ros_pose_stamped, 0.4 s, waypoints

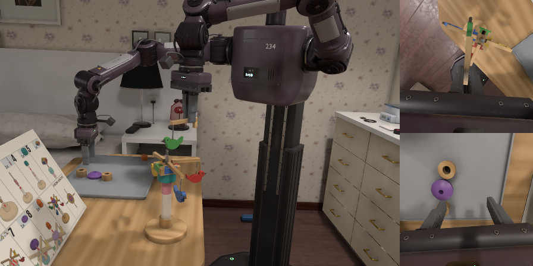R 541 -465 112, 0 0 -100, 74 68 0, 74. L 535 16 345, 0 0 -100, -14 -99 0, 9. Base. Camera 1165 558 520, -76 -60 -25, -63 77 4
right_pose: {position: {x: 0.5409, y: -0.4649, z: 0.1122}, orientation: {x: 0.402, y: 0.916, z: -0.002, w: 0.001}}
right_gripper: {position: 0.0741}
left_pose: {position: {x: 0.5347, y: 0.0159, z: 0.3445}, orientation: {x: -0.998, y: 0.069, z: -0.001, w: 0.001}}
left_gripper: {position: 0.0088}
base: {forward: 0.0000, left: 0.0000, turn_left: 0.000}

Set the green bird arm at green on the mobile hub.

right_pose: {position: {x: 0.5399, y: -0.4656, z: 0.1125}, orientation: {x: 0.401, y: 0.916, z: 0.002, w: -0.001}}
left_pose: {position: {x: 0.5332, y: 0.0145, z: 0.3452}, orientation: {x: -0.998, y: 0.069, z: -0.002, w: 0.001}}
left_gripper: {position: 0.0000}
base: {forward: 0.0228, left: 0.0256, turn_left: -0.077}
